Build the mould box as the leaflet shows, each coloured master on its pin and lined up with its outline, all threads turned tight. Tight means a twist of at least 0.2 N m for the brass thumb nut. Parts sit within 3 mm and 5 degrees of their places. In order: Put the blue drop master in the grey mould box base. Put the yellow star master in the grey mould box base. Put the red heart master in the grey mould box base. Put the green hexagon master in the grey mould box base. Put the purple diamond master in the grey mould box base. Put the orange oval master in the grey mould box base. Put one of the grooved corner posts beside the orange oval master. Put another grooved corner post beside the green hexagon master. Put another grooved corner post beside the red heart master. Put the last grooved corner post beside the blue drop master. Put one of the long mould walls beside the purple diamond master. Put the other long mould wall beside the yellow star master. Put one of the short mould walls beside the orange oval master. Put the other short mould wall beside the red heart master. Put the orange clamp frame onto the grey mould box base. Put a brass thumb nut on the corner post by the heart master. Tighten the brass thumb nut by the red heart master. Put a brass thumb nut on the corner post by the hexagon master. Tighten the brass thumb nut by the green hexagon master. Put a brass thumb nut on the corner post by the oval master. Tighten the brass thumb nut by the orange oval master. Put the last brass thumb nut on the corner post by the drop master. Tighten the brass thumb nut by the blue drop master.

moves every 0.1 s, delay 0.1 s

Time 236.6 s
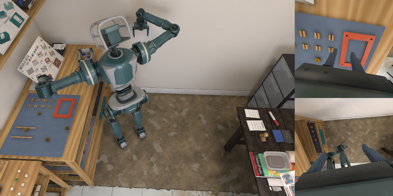C554 R485782625500600500599500512110e552747596 L315826486500600500599500489042e350733432

L502519487499496500500
L501515496
L500511499
L500507500
hold
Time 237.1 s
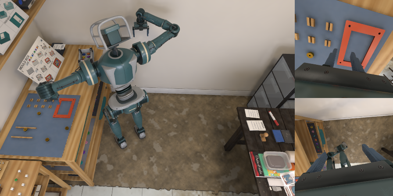C554 R485782625500600500599500512110e552747596 L316835479500600499600500496042e351733432

hold
L500500500
hold
hold
hold
hold
L500500499
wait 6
L500511500
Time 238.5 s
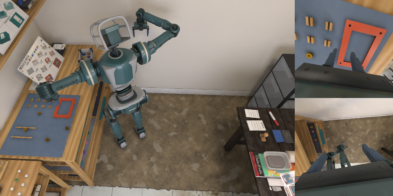C554 R485782625500600500599500512110e552747596 L316836479500600499600500496042e350733432

L500523499
L500525499
L500521500500499500500
L500515500
L500509500
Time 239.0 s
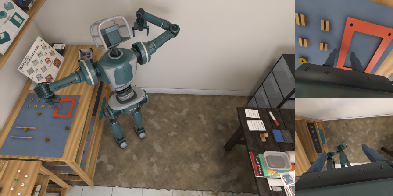C554 R485782625500600500599500512110e552747596 L316845479500600499600500497042e345737435

L500504500
L500501500
hold
hold
L500500500500500500460
L500500500500500500460
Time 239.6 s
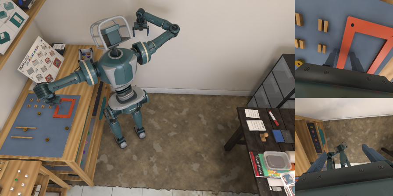C554 R485782625500600500599500512110e552747596 L316848479500600499600500497042e343738436

L500500500500500500460
hold
hold
hold
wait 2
L500487500
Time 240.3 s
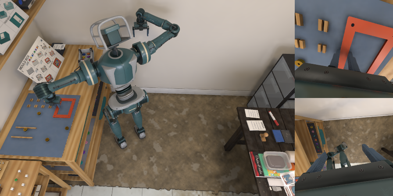C554 R485782625500600500599500512110e552747596 L316848478500600499600500497024e343738436

L500472501e517491489
L499455503501499500500e524484488
L499445507e525483490
L499453514500499499500e514490495
L498469523500498499500e498500502
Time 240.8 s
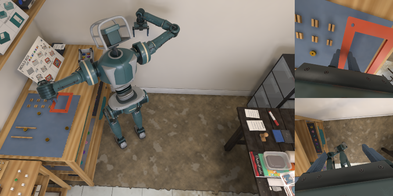C554 R485782625500600500599500512110e552747596 L316827481500600500600500498024e353732431

L499485538e480509510
L502496551500498500500e467518517
L505500560500497500500
L508500565
L509500567501498499500
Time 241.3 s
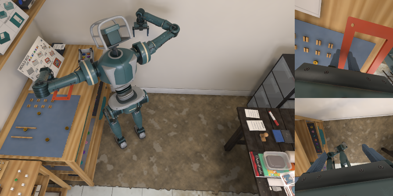C554 R485782625500600500599500512110e552747596 L317822506500600499600500502024e341738438

L509500567501497499500
L510500567500497500500
L511500567500497500500
L511500567500497499500e482550566
L511500567500497499500e490539569
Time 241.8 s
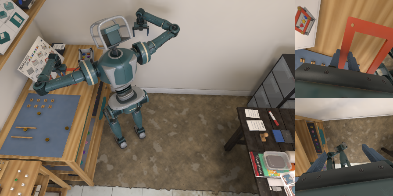C554 R485782625500600500599500512110e552747596 L321822543501600499600500507024e320767465

L511500567500498500500e497529571
L511500566501498500500e503520569
L511499566501498500500
L511499566500498500500
L511500567500498500500
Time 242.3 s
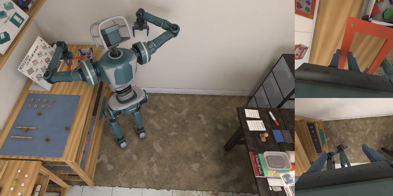C554 R485782625500600500599500512110e552747596 L327822579501600498599499513024e319782503

L511501566501498500500
L510501566501498500500
L509502564
L508506555502499500500
L506511542
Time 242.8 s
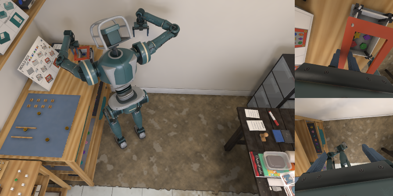C554 R485782625500600500599500512110e552747596 L332823615501600498599499517024e335778539

L502514524501500500500
L500514509
L498511502
L499507500
L500503500
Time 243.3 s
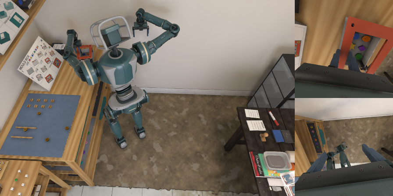C554 R485782625500600500599500512110e552747596 L333829624501600499598499518024e346776551

hold
hold
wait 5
L500500501
L500502502501500500500
L500504502
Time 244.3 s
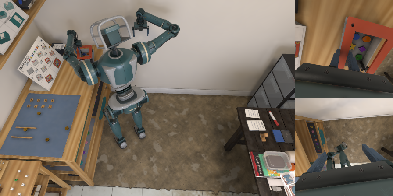C554 R485782625500600500599500512110e552747596 L333830624501600499598499518024e346776551

L500505500
L501505500
L501505500
L500504500
L500504500
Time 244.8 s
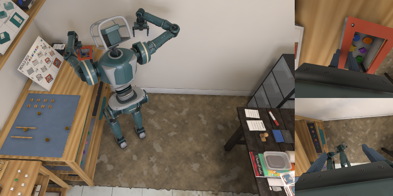C554 R485782625500600500599500512110e552747596 L333833625501600500598499518024e346778551

L500505500
L500505500
L500504500
L501505500
L500505500
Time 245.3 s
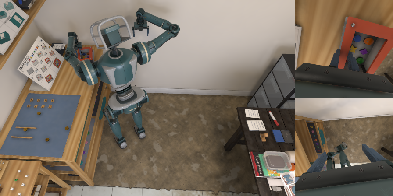C554 R485782625500600500599500512110e552747596 L333836625501600499598499518024e347778552

L500501500
hold
hold
L500502500500499500510
L500502500500499500509
hold
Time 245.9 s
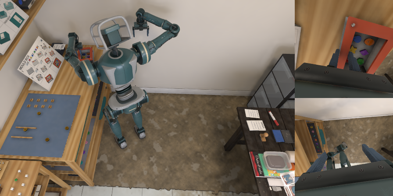C554 R485782625500600500599500512110e552747596 L333837625501600499598500518032e348779552

hold
L500493500
L500482500
L498476494
L494477484500498500500
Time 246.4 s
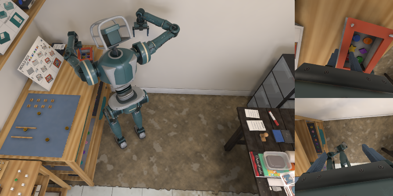C554 R485782625500600500599500512110e552747596 L333832624501600500598499518033e347778551

L489483469500495500509
L484490453500493499500
L480496442500491499500
L479499438500490500500
L479500437499489500500e475511439
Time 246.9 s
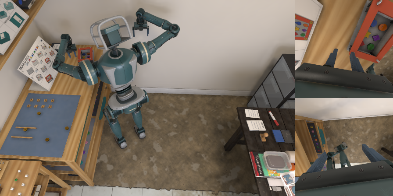C554 R485782625500600500599500512110e552747596 L325825601501600500595499530042e329781531

L479501436499488499500e480506439
L478501436499487499500
L477501436500487499500
L478501436500487499500
L478500436500486500500
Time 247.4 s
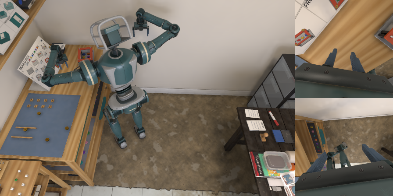C554 R485782625500600500599500512110e552747596 L314825566501600500586499551042e318782495

L478500436499485500500
L478500436499485500500
L478500436500486500500
L478500436500486500500
L478499436500486500500
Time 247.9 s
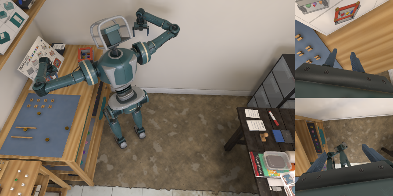C554 R485782625500600500599500512110e552747596 L302826530501600500568499573042e321765461

L478499436500485500500
L478500435499485500500e523463474
L478500435499486500500e522472479
L479499436500487500500e521477482
L479499436500487500500e518483486
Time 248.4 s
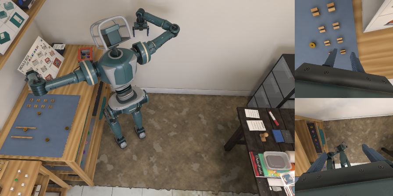C554 R485782625500600500599500512110e552747596 L290825495501600500545499589042e334742444

L479500436499487500500e514489489
L479500436499487500500
L479500437500487500500
L479500437500488501500
L479501437499490501500
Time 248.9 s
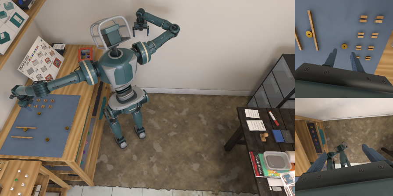C554 R485782625500600500599500512110e552747596 L279825460501600501522499598042e341737438

L479503437499490500500
L481507443499491500500
L485514455499493500500
L490518470499496500500
L495517486499498500500
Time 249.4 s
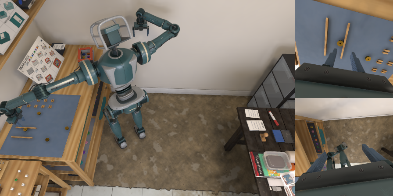C554 R485782625500600500599500512110e552747596 L269830430501600501505499600042e337745439

L498514496
L500510500
L500506500
hold
hold
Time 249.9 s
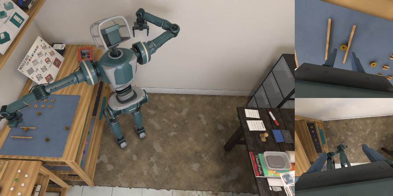C554 R485782625500600500599500512110e552747596 L268836427501600500504500600042e334750441

hold
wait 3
L499503500500482500488e500503501
L499507499500465501500
L499508499500459501500
L500506499500459501500
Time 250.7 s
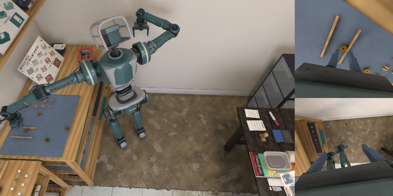C554 R485782625500600500599500512110e552747596 L268838427500600500470500596030e334751442

L500506500500459501500
L500506501500459500500
L499506500500459500500
L499507500500461501500
L500506500500468501500
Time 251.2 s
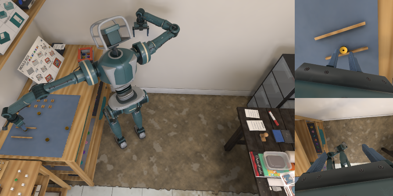C554 R485782625500600500599500512110e552747596 L267841427500600500411500546030e332751444

L501505500500476500500
L500503500500487500500
hold
hold
hold
L500502500
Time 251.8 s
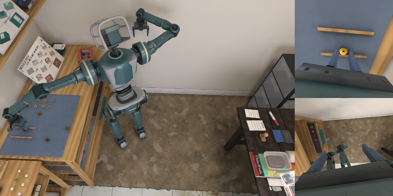C554 R485782625500600500599500512110e552747596 L268843427500600500402500518030e331752446

L500504500
L500506500
L500505500
L500505500
L500505500
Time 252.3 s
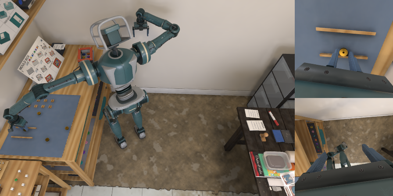C554 R485782625500600500599500512110e552747596 L268845427500600500402500519030e330753446

L500506500
L500505500
hold
L500501500
hold
hold
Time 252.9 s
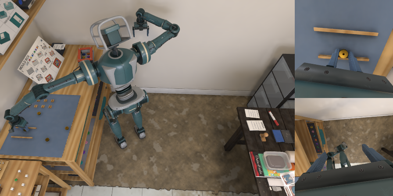C554 R485782625500600500599500512110e552747596 L268848427500600500402500519030e329755447

L500500500500500500470
hold
hold
hold
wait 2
L500487500
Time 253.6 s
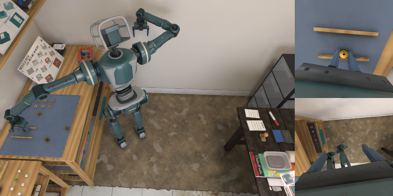C554 R485782625500600500599500512110e552747596 L268848427500600500402500519025e329755447

L500473500500501500500e510485488
L501463499500503500500
L501460501500505500500
L503467508500506499500
L507479518501506499500
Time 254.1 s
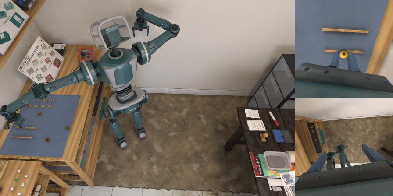C554 R485782625500600500599500512110e552747596 L268833427499600500403499523024e334746442

L514488535501508500500
L520491550500511500500
L523493558500513500500
L524496562501515499500e507484501
L524498563501516499500e504490502
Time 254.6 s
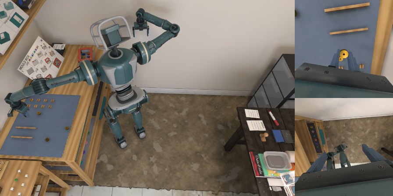C554 R485782625500600500599500512110e552747596 L276825449499600499409500541024e341733441

L524498563501516499500
L524498562501516499500
L524499562501516500500
L525499563501515500500
L525499563501515499500e485514509
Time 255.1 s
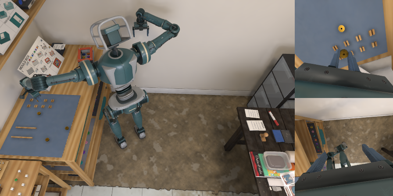C554 R485782625500600500599500512110e552747596 L289824483500600500426500567024e339729444

L524500563501515499500
L524499563501514500500
L525499562501513500500
L525500562501511499500
L524500560501508499500
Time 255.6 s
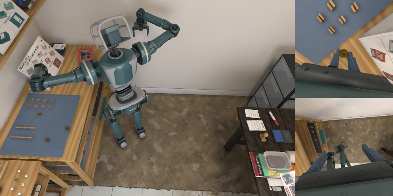C554 R485782625500600500599500512110e552747596 L303823518500600501447500585024e328743452

L522500558500506500500e483583542
L523499559500503500500
L526497563
L527499563e499536568
L526500563500501500500e499512565
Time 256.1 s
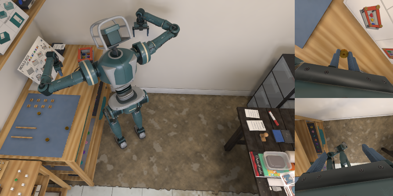C554 R485782625500600500599500512110e552747596 L316822551501600501455500589024e320783477

L526500562e500497561
L526500562e506497561
L525501562e511495560
L524503561e516493558
L522506553
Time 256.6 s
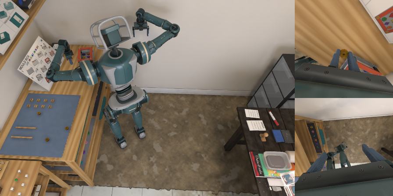C554 R485782625500600500599500512110e552747596 L329822585501600500455500589024e322784513

L518509542501500500500
L510511526
L504513512
L501512504
L501509500
